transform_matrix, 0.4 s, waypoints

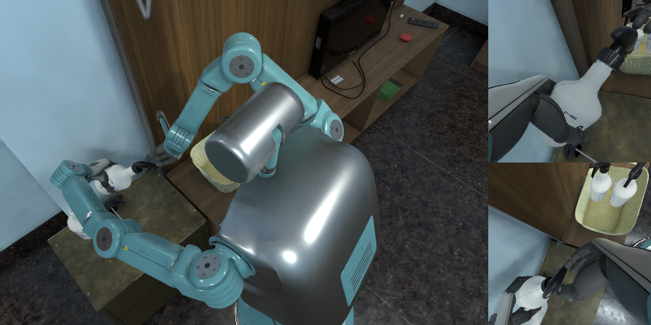R 597 3 280, 64 54 -55, -13 -63 -77, 36, tips 15 21 124, 21 72 125, 4 73 125. L 711 100 170, -28 -13 -95, -60 79 7, 61, tips 15 -7 124, 21 -83 125, 4 -84 125. Base. Camera -12 404 1225, 31 -48 -82, -83 -56 1
right matrix: 0.754 -0.133 0.643 0.597 -0.568 -0.625 0.536 0.003 0.331 -0.769 -0.547 0.280; gripper: 0.036; thumb: 0.015 0.021 0.124; index: 0.021 0.072 0.125; middle: 0.004 0.073 0.125
left matrix: -0.745 -0.603 -0.285 0.711 -0.594 0.794 -0.128 0.100 0.303 0.074 -0.950 0.170; gripper: 0.061; thumb: 0.015 -0.007 0.124; index: 0.021 -0.083 0.125; middle: 0.004 -0.084 0.125
base: 0.000 0.000 0.000

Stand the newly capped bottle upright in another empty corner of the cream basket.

right matrix: 0.613 0.457 0.645 0.598 0.070 -0.844 0.531 0.003 0.787 -0.280 -0.549 0.280; gripper: 0.037; index: 0.021 0.073 0.125
left matrix: -0.745 -0.603 -0.285 0.711 -0.594 0.794 -0.128 0.100 0.304 0.074 -0.950 0.170; gripper: 0.047; thumb: 0.017 -0.044 0.117; index: 0.020 -0.058 0.121; middle: 0.004 -0.069 0.122
